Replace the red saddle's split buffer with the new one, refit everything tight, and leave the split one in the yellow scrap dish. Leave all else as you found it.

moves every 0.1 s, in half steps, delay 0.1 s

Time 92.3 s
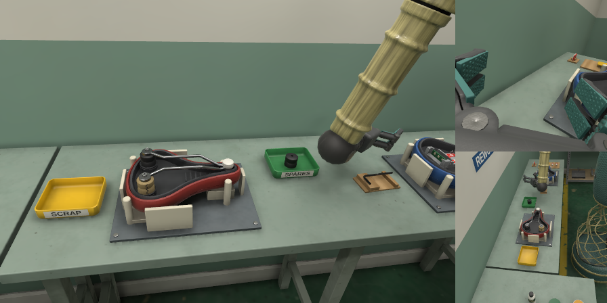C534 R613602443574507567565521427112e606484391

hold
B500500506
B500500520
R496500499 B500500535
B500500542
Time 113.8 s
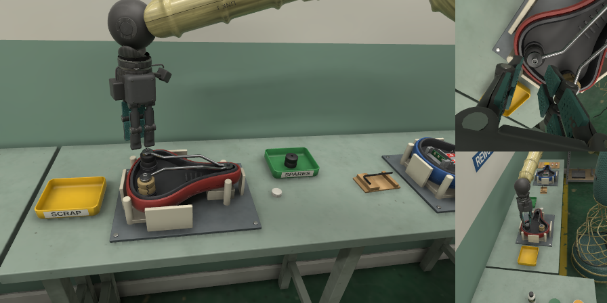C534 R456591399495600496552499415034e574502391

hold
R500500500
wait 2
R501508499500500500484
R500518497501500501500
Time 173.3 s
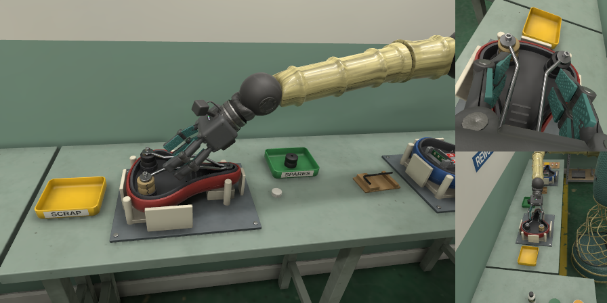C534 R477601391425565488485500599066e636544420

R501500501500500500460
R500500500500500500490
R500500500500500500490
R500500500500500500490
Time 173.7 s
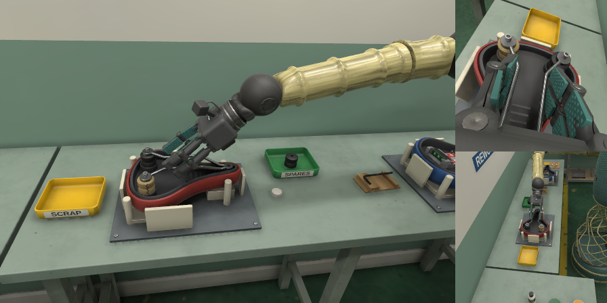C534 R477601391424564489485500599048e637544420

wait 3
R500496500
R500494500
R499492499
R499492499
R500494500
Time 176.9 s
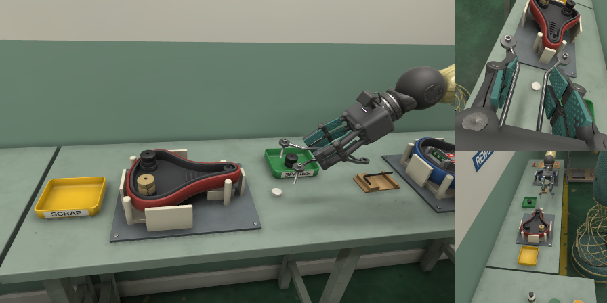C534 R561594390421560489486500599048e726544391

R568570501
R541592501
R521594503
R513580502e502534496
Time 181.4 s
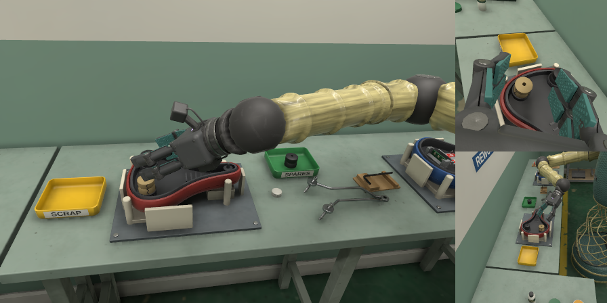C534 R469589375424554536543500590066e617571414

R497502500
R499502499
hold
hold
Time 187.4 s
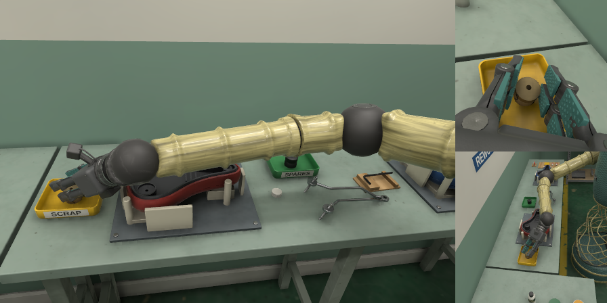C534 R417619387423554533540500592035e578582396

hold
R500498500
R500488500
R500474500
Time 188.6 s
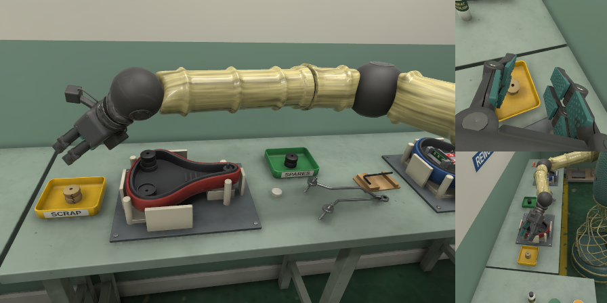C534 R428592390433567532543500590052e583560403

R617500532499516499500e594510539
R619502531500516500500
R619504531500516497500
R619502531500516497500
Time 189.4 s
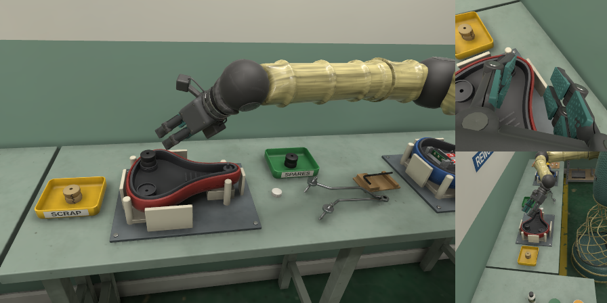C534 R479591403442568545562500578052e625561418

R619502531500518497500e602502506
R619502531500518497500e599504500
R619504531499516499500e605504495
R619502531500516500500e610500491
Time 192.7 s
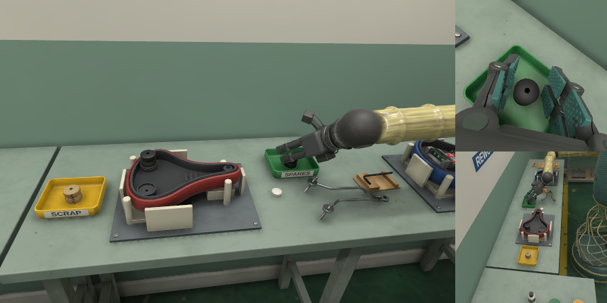C534 R552619429459568561583500555035e694574406

R497488500
R499472499
R493444495
R484420491
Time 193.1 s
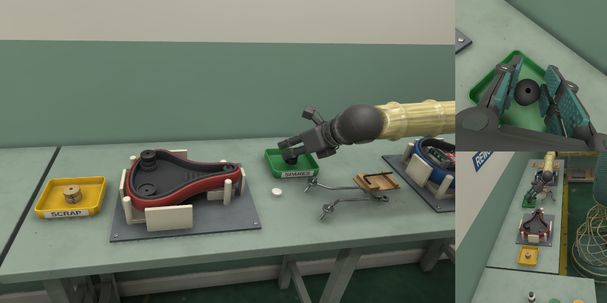C534 R551615429459568561583500555034e694573407

R468406483500498497500e465454523
R455408476e449460527
R434430465500494500500
R415456455500488500500
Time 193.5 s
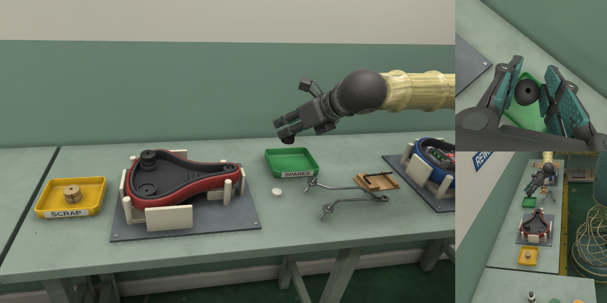C534 R543595425459568560583500556034e687563411

R399480450500484500500
R390494445500480500500e395504521
R387500442501480501500e394510517
R387502443501480501500e392508511
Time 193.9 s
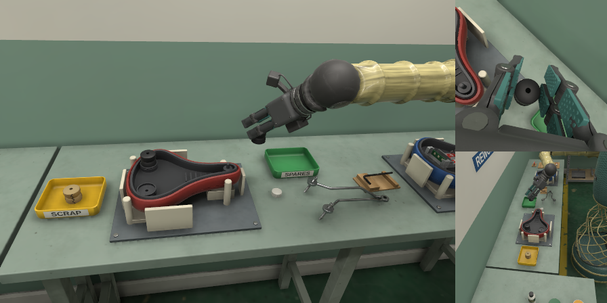C534 R517591412451568554574500568034e659561418

R387500443500480500500e393506507
R386498441499480501500
R386500441500480503500
R387500443501480501500
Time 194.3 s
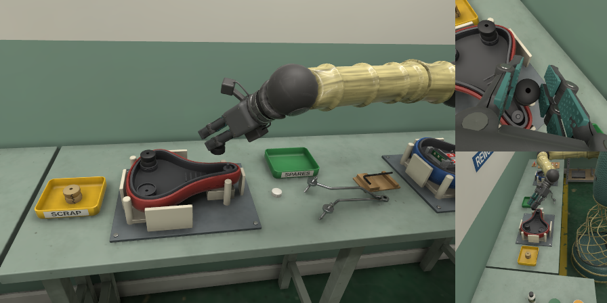C534 R495591400444568547564500577034e641561419

R387500443500480503500e401502489
R388500444499480501500e402508483
R393502446500480500504e408506481
R402500450501482501500e416504478
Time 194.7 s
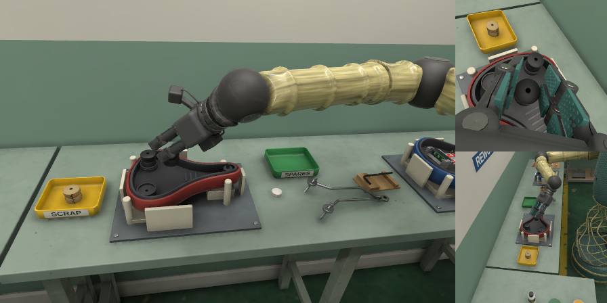C534 R470591388438569538552500585034e618561416

R427500460500486503500e439500482
R453502475499490501500e462502488
R478500490
hold
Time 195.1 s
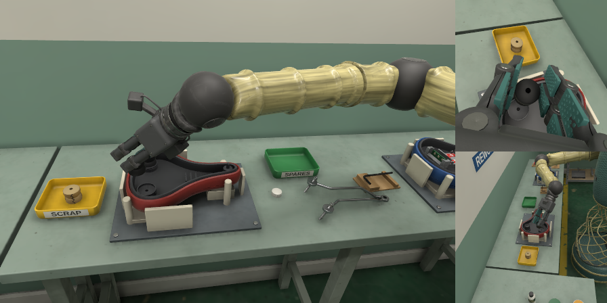C534 R456592380434568532544500590034e603561412

hold
hold
R516510494506500513500
R532520488513500526500
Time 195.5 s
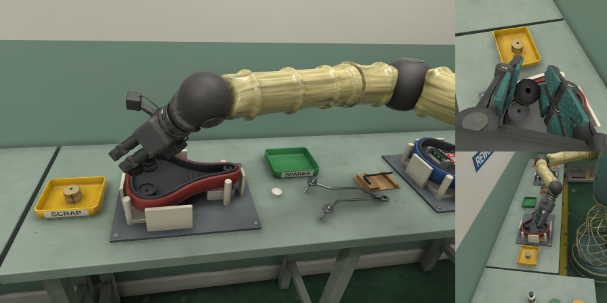C534 R456592380433567532544500590034e602561412

R536528487514500528500
R529532488510500523500
R516530491506500513500
R506522495
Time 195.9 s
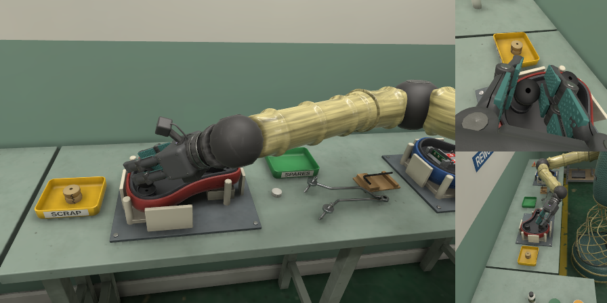C534 R462598377422551537543500590034e612573413

R504514499
R504508499499500499500
R500504500495500491500
R496504501491500481500
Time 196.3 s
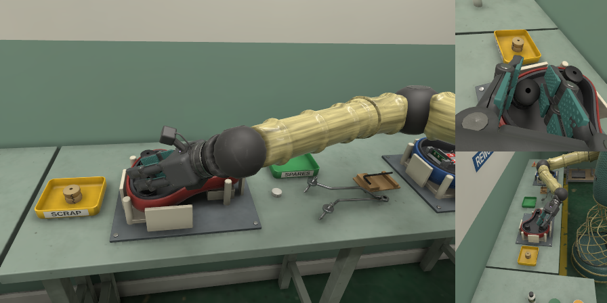C534 R463601377422551537543500590034e614576412

R493506504489500475500
R490506504489500475500
R493506504493500483500
R496504501496500493500
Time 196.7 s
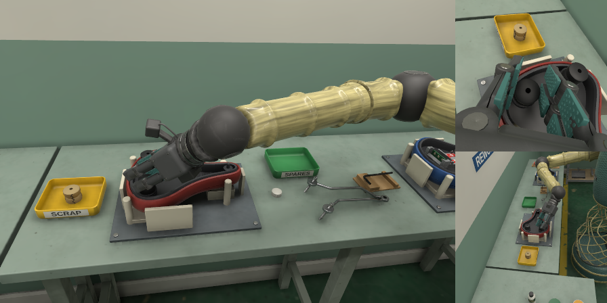C534 R461602378433566533544500590034e608568413

R499504501
R499504501500500500500
hold
hold
R500502500500500500532
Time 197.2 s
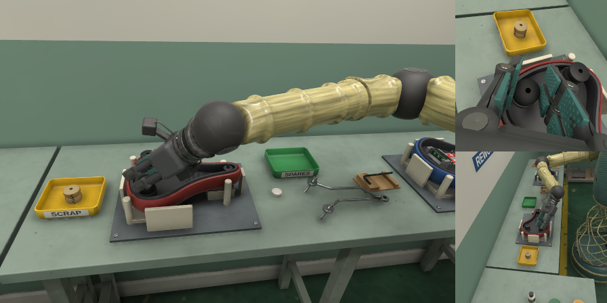C534 R461602378434568532544500590034e607567413

R500498500
R504484496
R515468492501498499500
R539458492501496499500
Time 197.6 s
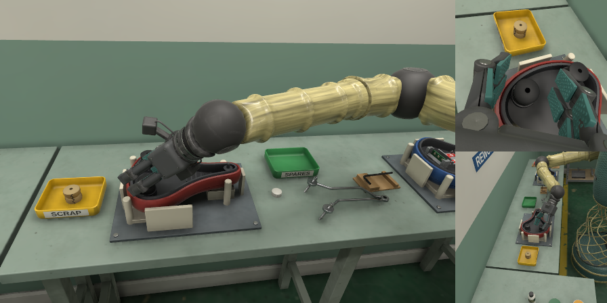C534 R462601378434568532544500590066e607566413

R564458497500492500500e563482519
R595470501500486500500e599488524
R620486503500480500500e630490523
R633492505500478500500e653490519
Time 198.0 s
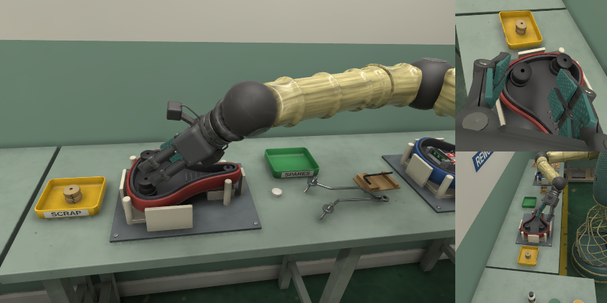C534 R475593377432568528538500592066e620561417

R637494506500476500500e667488510
R637496512499476499500e669488497
R637496515499478499500e672478486
R632498516499478499500e670472474
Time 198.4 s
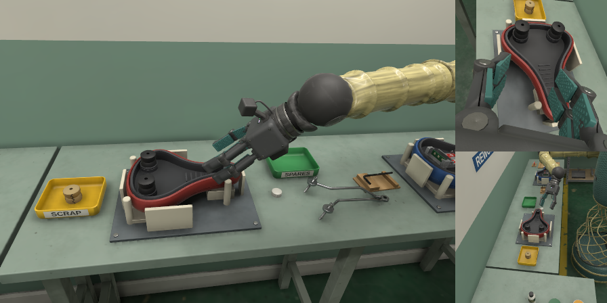C534 R505592378429568516522499598066e655559419

R629496516500478500500e669472462
R629496519500478500500e665474447
R629498522499478499500e661470437
R629498524499478499500e653472425
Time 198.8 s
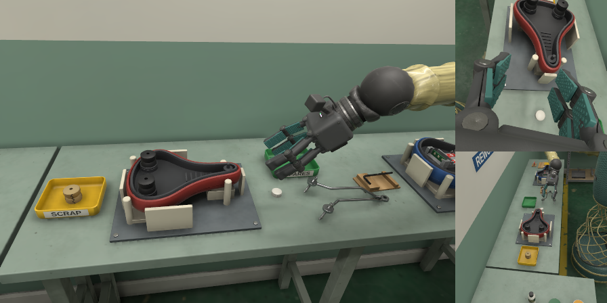C534 R534591382427568505506499600066e692553410

R629500527499478499500e647480415
R623510527500482500500e631494410
R610536525500486500500
R595558520499490499500
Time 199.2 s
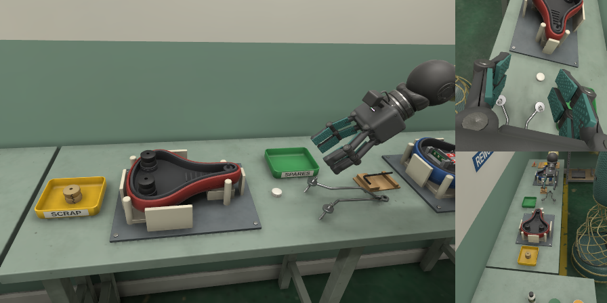C534 R562592388427568494490499600066e724550392

R578578516
R560578511500498500500
R541558507
R524536503
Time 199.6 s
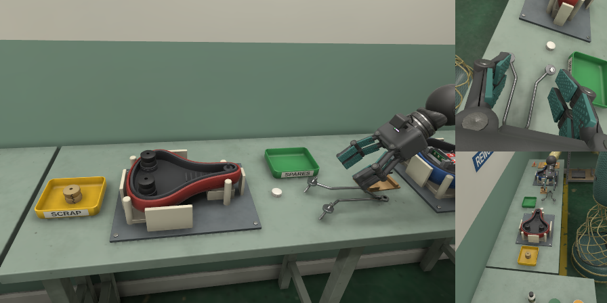C534 R580606391427568490486500599066e740554378

hold
hold
hold
hold
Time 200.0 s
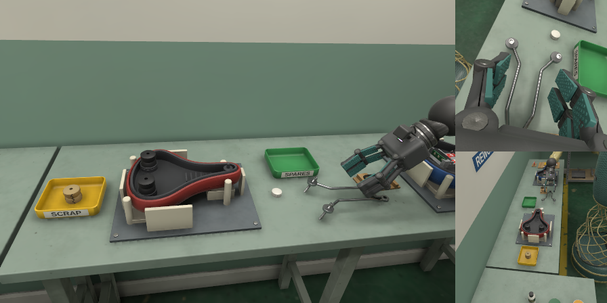C534 R583611391428568490485500599066e742555375

R493508498
R487518498499502501500
R485528498e488518511
R482534498500500503500e488526511
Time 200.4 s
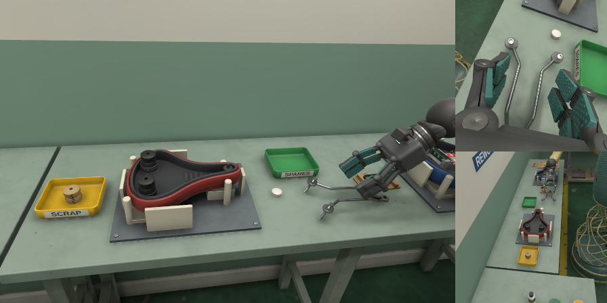C534 R582613391427568490486500599066e741556376

R485534498e484520512
R487530498
R490520498
R494512500
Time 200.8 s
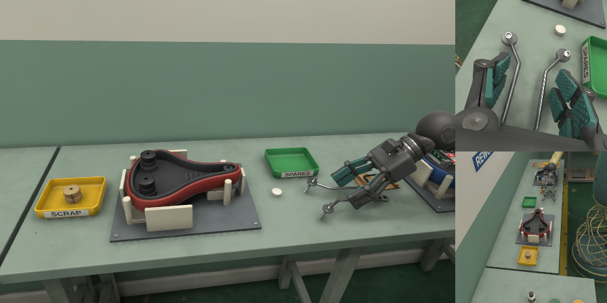C534 R579620391426567489486500599066e738560379

R497506500
hold
hold
hold
R500498500500500500460
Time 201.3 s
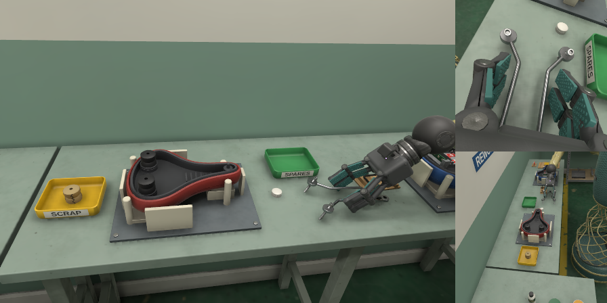C534 R578622391426567490486500599066e737561380

R500498500500500500460
R500498500500500500460
R500498500500500500460
R499496499500500500490
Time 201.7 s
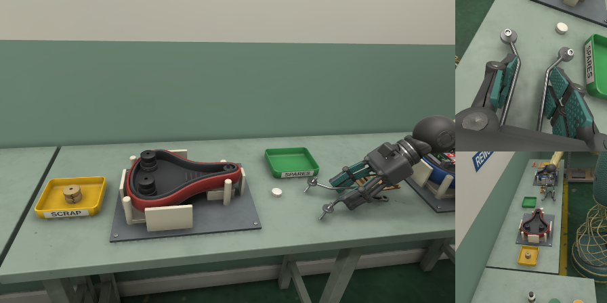C534 R578622391426567490486500599049e737560380

R499490499500500500490
R499476499501500499490
R500458500
R500432500500500497500
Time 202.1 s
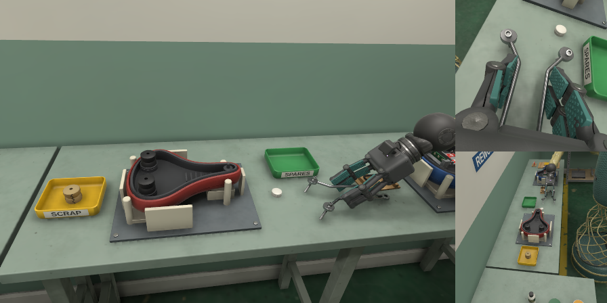C534 R578619391427567490486500599049e737559380

R496410498500500494500e497470505
R482400498500500494500
R462400499500500494500
R433416500
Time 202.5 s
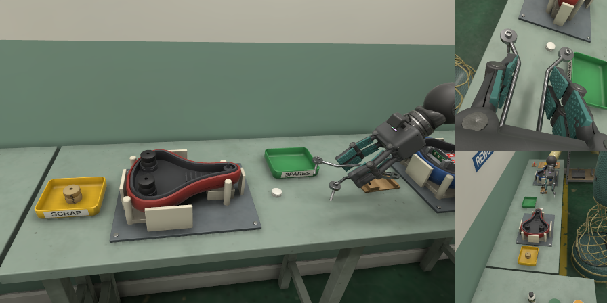C534 R577601391429570491487500599049e736553381

R408436502
R391458504500498500500e396482582
R385476503e385492578
R379494506e382500573
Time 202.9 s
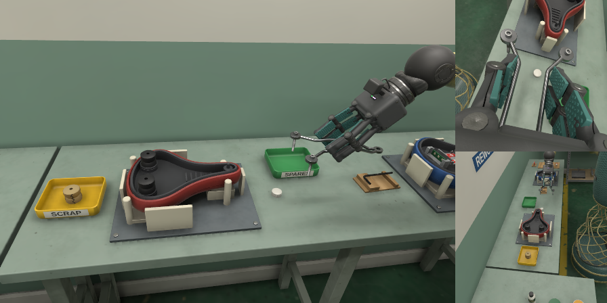C534 R558587391431571490486500599049e718545397

R378502507e377500564
R378506507e375502555
R378506507e376502547
R375508507e374504540
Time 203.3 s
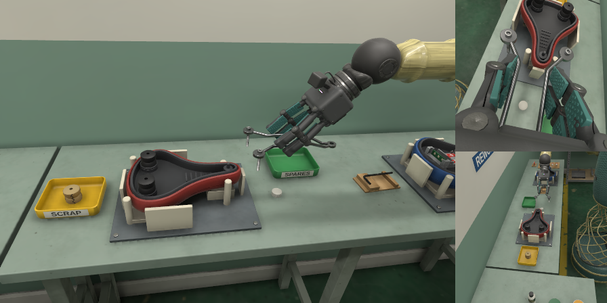C534 R531586393431571490485500599049e690545411

R375508507e376502533
R376508508e375504525
R379508509e377506516
R385508509
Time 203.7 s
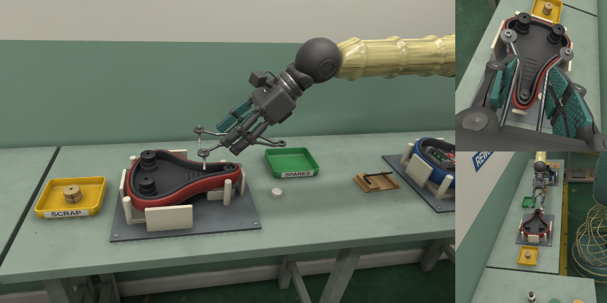C534 R503588395431571489485500599049e662545419

R395506508
R420504507
R449502506
R477502504
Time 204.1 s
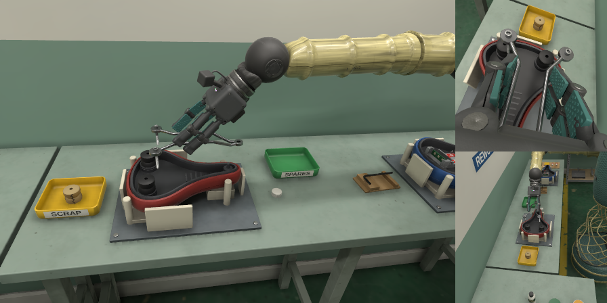C534 R480589396431571490485500599049e639546420

hold
hold
hold
hold
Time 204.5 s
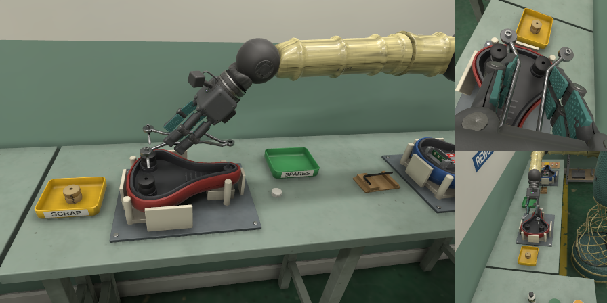C534 R477590396430571490486500599049e636546420

hold
R499498484504500502500
R499498472508500503500
R497502470510500502500e492496500
R498508477508500500500
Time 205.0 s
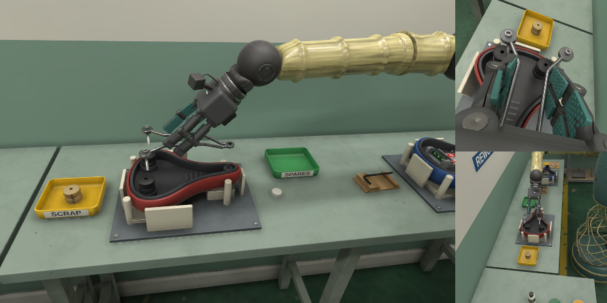C534 R477589393429570492486496599049e636545420

R499512487
R499510496
R500508500
R501508499
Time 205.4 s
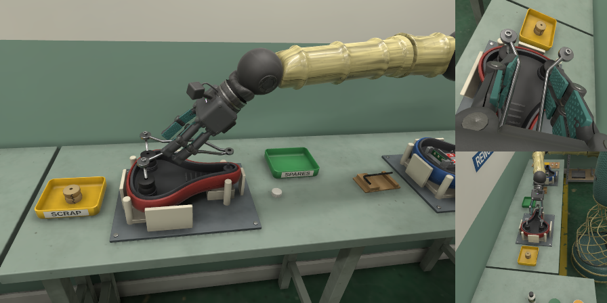C534 R477592390429570495486493599049e635545420

R501508499
R500506500497500500500
R501506501493500498500
R500504503493500498500
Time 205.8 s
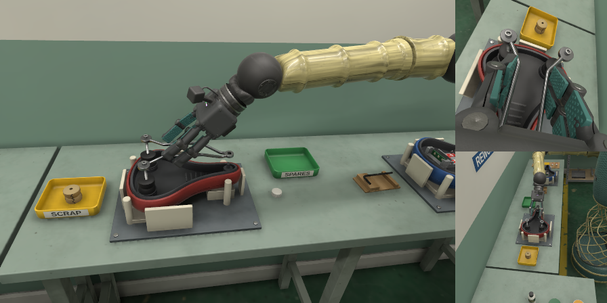C534 R477594390429570494486494599049e635547420

R500504503492500500500
R500502503492500500500
hold
hold
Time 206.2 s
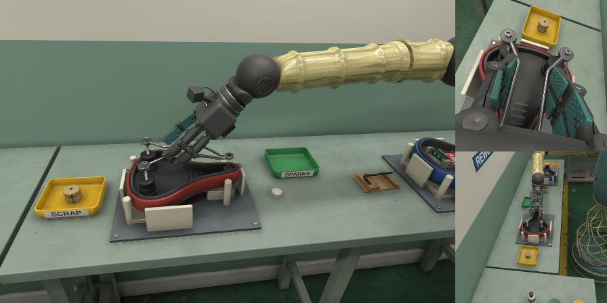C534 R477595391430571490486500599049e635548420

hold
R500506500
R500514500
R500516500
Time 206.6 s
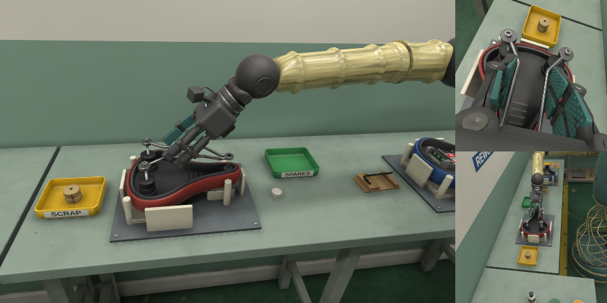C534 R477596391430571490486500599049e635549420

R500516500
R500516500
R500514500
R500512500
